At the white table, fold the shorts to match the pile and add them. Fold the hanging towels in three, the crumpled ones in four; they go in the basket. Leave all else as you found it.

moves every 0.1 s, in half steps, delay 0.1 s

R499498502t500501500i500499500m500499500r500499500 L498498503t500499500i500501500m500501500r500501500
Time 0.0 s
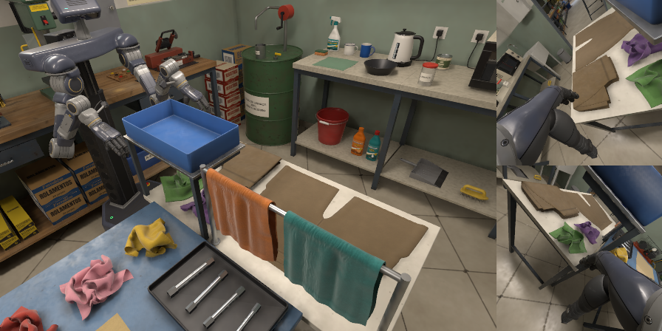C536 R344668520500600500592500461096t515488623i521606624m504606625r487607622l472604602e269674539 L425653572500600500408500539096t515512623i521394624m504394625r487393622l472396602e368657626

R503498510500496500500t500509501i500491501m500491500r500491500l500493504 L499500512500502500500t500491501i500509501m500509500r500509500l500507504
R509498521500490500500t500512501i500487501m500488500r500488500l500491505 L500500527500506500500t500488501i500513501m500512500r500512500l500509505
R517498537500484500500t500515501i500486501m500488500r500488500l501491504 L502502546500512500500t500485501i500514501m500512500r500512500l501509504
R524496549500478500500t500513500i500488500m500488500r500488500l501490504 L503504561500516500500t500487500i500512500m500512500r500512500l501510504
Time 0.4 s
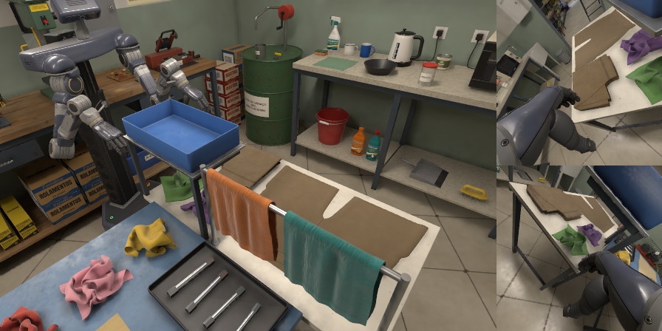C536 R346668523500600501594500465082t515498624i521594625m504596625r487596622l472597606e269673539 L425653576500600500409500542082t515502624i521406625m504404625r488403622l472403606e368658628

R529494558498474499500t500502500i500499500m500499500r500493500l500495502 L503504571500518500500t500495500i500502500m500501500r500507500l500506502
R531494562498470499500t500513500i500494500m500496500r500494500l500494501 L501504577500520500500t501482499i500509500m500506500r500506500l500506501
R532496565500468500500t500503500i500497500m500496500 L501504580500522500500t500498500i500500499m500501500
R534496566500470500500l500498500e530486465 L503506581499522502500t500485499i500508500m500506500
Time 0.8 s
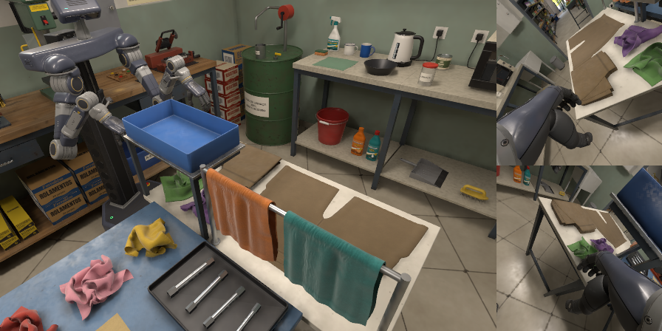C536 R352667535500600500599500486062t515511625i521586626m504589625r488586622l473587610e274672535 L426654591500600500416500555057t516486624i521416626m504412625r488413622l473413609e368663636

R534494566500470500500t500503500i500498500m500498500e534484463 L503506581499522502500t499506500i500499500m500503500r500501500
R532494565500468500500t500499500i500500499m500498500e541484468 L503504581500522500500
R533496563501470498500i500501500e544486473 L501504580500520500500
R533496563501470498500i500501500 L501506580500520500500
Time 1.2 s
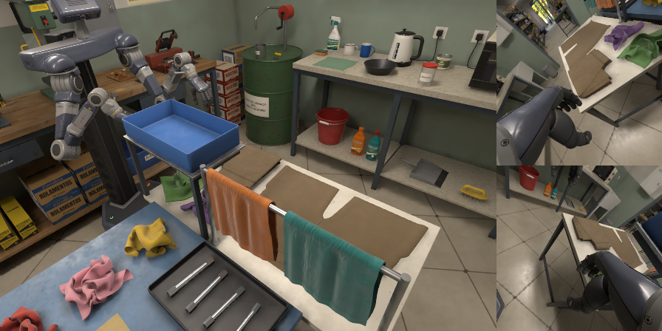C536 R360666549499600500600501509058t515512625i521583625m504585625r488585622l473583611e281669527 L427656609500600500427500568058t515489624i521416626m504415625r488415622l473413609e369666644

R533496563500470500500 L503506581502522501500
R533496563500470500500t500499500 L503504581502522501500
R532494565501468498500 L503504578500522500500
R533494563501468498500 L503504578500520500500e513500547
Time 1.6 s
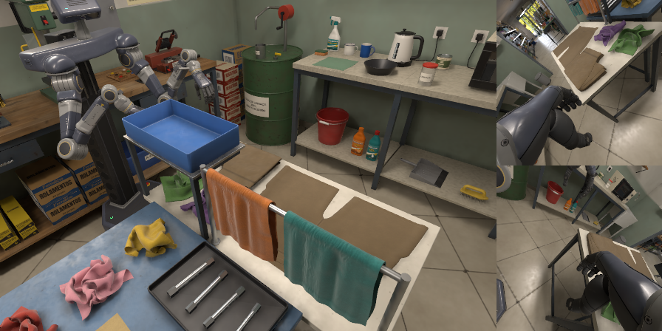C536 R368666563499600500595501532060t515510625i521584625m504584625r488585622l473583611e294665522 L428657626500600500439500579060t515491624i521416625m504415625r488415622l473413609e371667651

R533496563501470498500 L501504580500520500500e514498579
R532496565500470500500 L503506581500522500500e512496600
R531496562500470500500 L501506577500520500500e507494596
R529496556501472498500 L502504573499518502500e503490584
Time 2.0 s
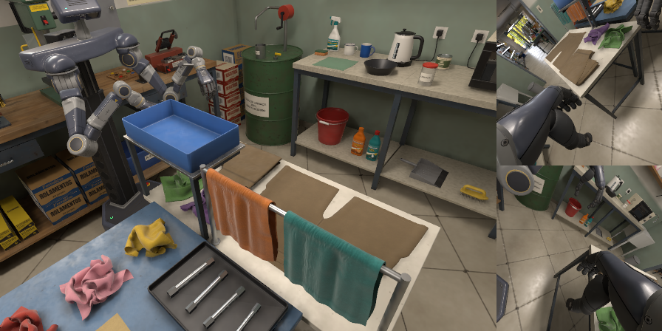C536 R376665577499600499584501554060t515510625i521584625m504584625r488585622l473583611e307660520 L429658643500600500452500588060t515491624i521416625m504415625r488415622l473413609e373667667

R523496546501478498500 L501504560499516502500e501488567
R516496536501484498500 L500502544500512500500e499490549
R509498521500490500500 L498500526500508500500e499492529
R503498507
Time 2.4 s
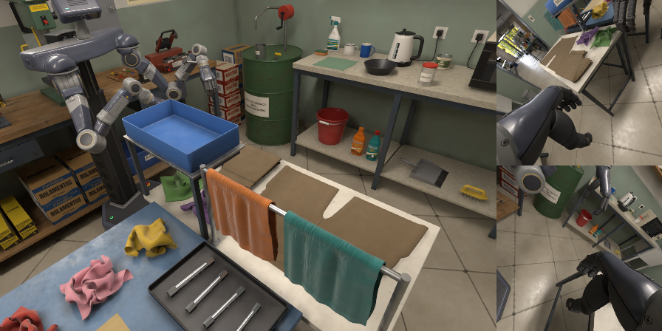C536 R381664586500600500575500566060t515510625i521584625m504584625r488585622l473583611e318656522 L430659655500600500462500593060t515491624i521416625m504415625r488415622l473413609e373665682

L497498500
R497500498501500498500
hold
hold
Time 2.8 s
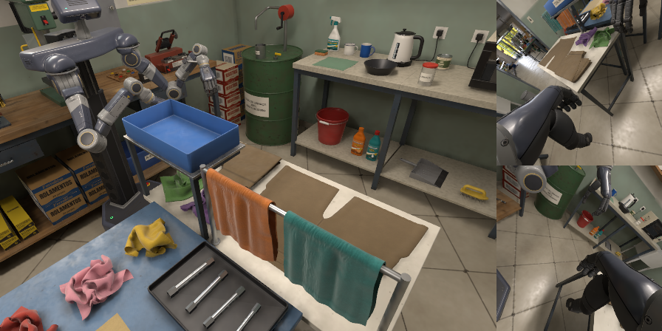C536 R381664587500600500575500567060t515510625i521584625m504584625r488585622l473583611e319656522 L430659656500600500463500593060t515491624i521416625m504415625r488415622l473413609e373665684

R497498500
hold
R496498499 L496498499
R496498499
hold
R497498500
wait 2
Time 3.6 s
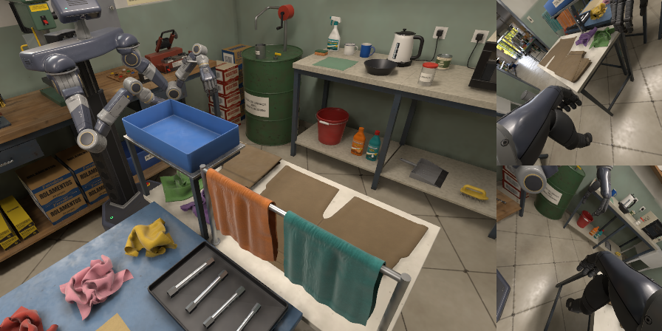C536 R381664587500600500575500567060t515510625i521584625m504584625r488585622l473583611e319656522 L429659656500600500463500593060t515491624i521416625m504415625r488415622l473413609e373665683

B501503498
B502507495
B504511492
L500500503 B506515490
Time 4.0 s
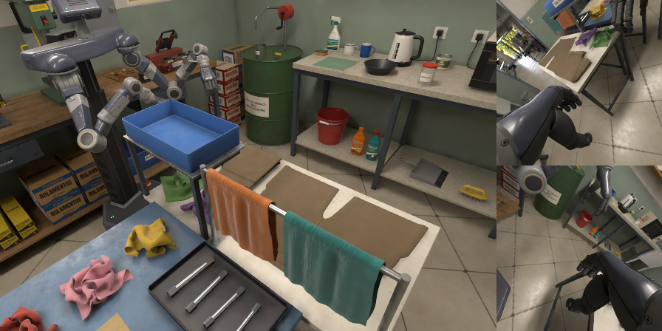C536 R381664587500600500575500566060t515510625i521584625m504584625r488585622l473583611e319656523 L431659656500600500464500593060t515491624i521416625m504415625r488415622l473413609e374665684

B507520486
B509524483
B510528480
B512532478
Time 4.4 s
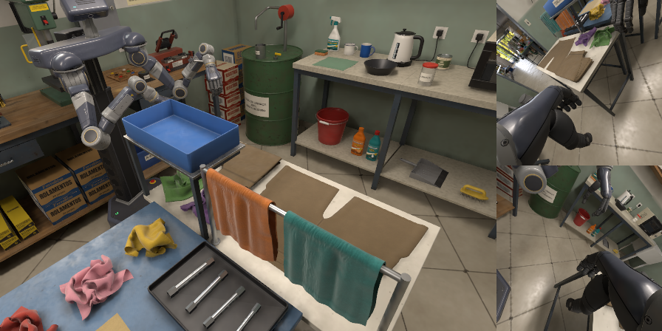C536 R387664590500600500578500562060t515510625i521584625m504584625r488585622l473583611e321656528 L439659656500600500468500595060t515491624i521416625m504415625r488415622l473413609e383665687

B513536475
B515540472
B516543470
B518547467
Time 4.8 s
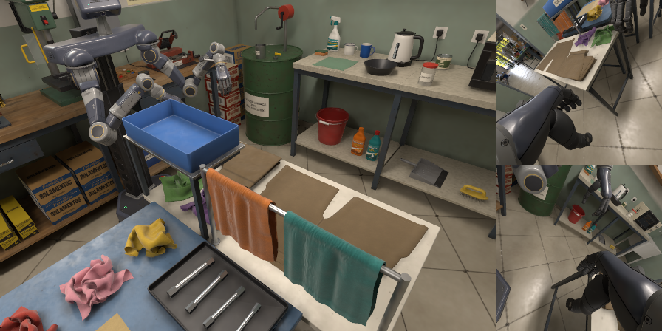C536 R396664595500600500583500556060t515510625i521584625m504584625r488585622l473583611e325656538 L453659657500600500476500597060t515491624i521416625m504415625r488415622l473413609e399665691

B519550465
B520553463
B521555461
B523557459
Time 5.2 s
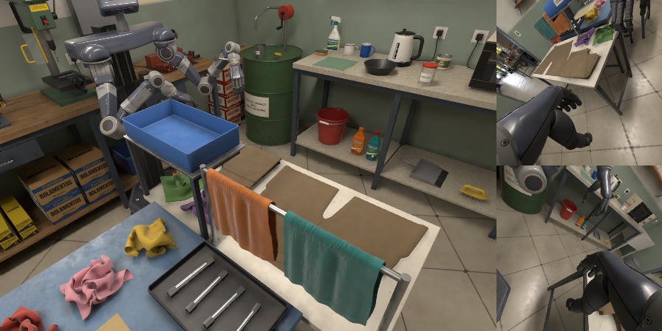C536 R409664601500600500589500547060t515510625i521584625m504584625r488585622l473583611e332656551 L472659656500600500486500599060t515491624i521416625m504415625r488415622l473413609e422665696

B524560458
B524562456
B525564455
B526566454
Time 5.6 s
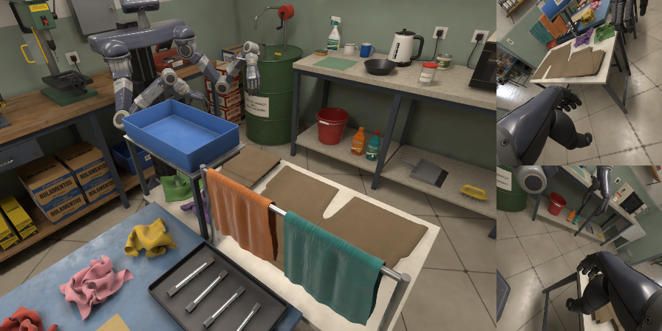C536 R425664605500600500594500534060t515510625i521584625m504584625r488585622l473583611e342656566 L495659651499600500500500600060t515491624i521416625m504415625r488415622l473413609e450665698

B526567453
B527567452
B527568451
B527569451
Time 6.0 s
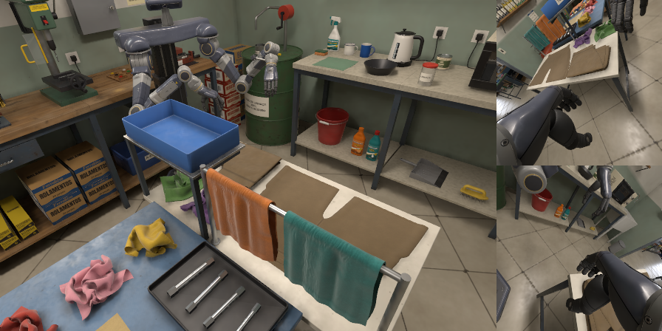C536 R443664608500600500598500520060t515510625i521584625m504584625r488585622l473583611e355656581 L520659643499600500514500599060t515491624i521416625m504415625r488415622l473413609e481665696

B527569451
B528569451
B528569451
B527568452
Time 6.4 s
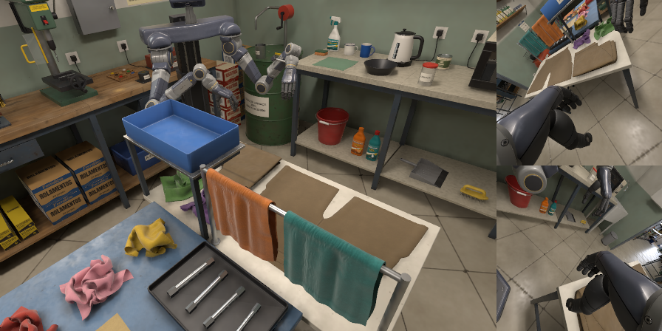C536 R463664607500600500600500505060t515510625i521584625m504584625r488585622l473583611e371656594 L544659631499600500529500596060t515491624i521416625m504415625r488415622l473413609e513665689

B526567453
B526566453
B526565454
L497498500 B525563456
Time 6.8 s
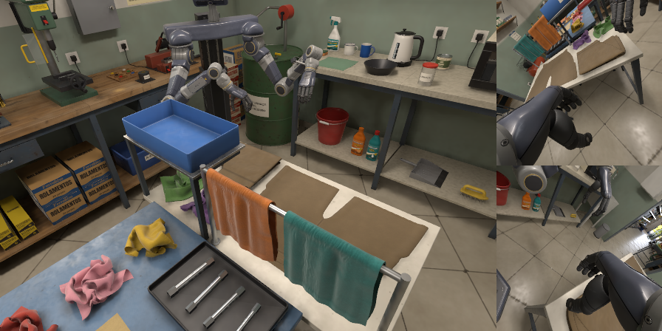C536 R481664604500600500600500491060t515510625i521584625m504584625r488585622l473583611e389656604 L565659616499600500543500590060t515491624i521416625m504415625r488415622l473413609e543665677

B524561457
B523559458
B522556460
B520554462
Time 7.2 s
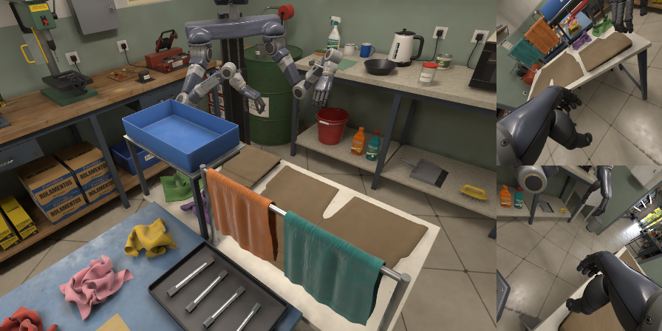C536 R497664599500600500598500478060t515510625i521584625m504584625r488585622l473583611e406656611 L582659600499600500554500584060t515491624i521416625m504415625r488415622l473413609e569665663

B519551464
B518548466
B517544469
B516541471
